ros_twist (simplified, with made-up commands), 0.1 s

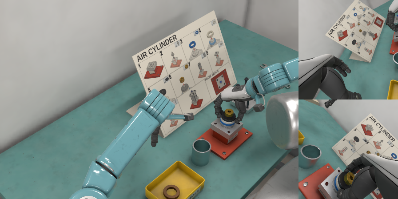R 514 -102 103, 0 0 -100, 92 40 0, 42, tips 15 18 124, 25 75 126, 6 75 125. L 526 189 172, 0 0 -100, -96 28 0, 57, tips 15 -10 124, 21 -83 126, 4 -83 125. Base. Camera -159 616 1005, 64 -40 -66, -52 -85 0

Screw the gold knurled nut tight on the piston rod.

right_twist: {linear: {x: 0.000, y: 0.000, z: 0.000}, angular: {x: 0.00, y: 0.00, z: 0.00}}
right_gripper: {position: 0.047}
right_thumb: {thumb_x: -0.001, thumb_y: -0.017, thumb_z: 0.001}
right_index: {index_x: 0.001, index_y: 0.020, index_z: 0.001}
right_middle: {middle_x: 0.003, middle_y: 0.019, middle_z: 0.002}
left_twist: {linear: {x: 0.000, y: 0.000, z: 0.000}, angular: {x: 0.00, y: 0.00, z: 0.00}}
left_gripper: {position: 0.058}
left_thumb: {thumb_x: 0.000, thumb_y: 0.000, thumb_z: 0.000}
left_index: {index_x: 0.000, index_y: 0.000, index_z: 0.000}
left_middle: {middle_x: 0.000, middle_y: 0.000, middle_z: 0.000}
cmd_vel: {linear: {x: 0.000, y: 0.000}, angular: {z: 0.00}}
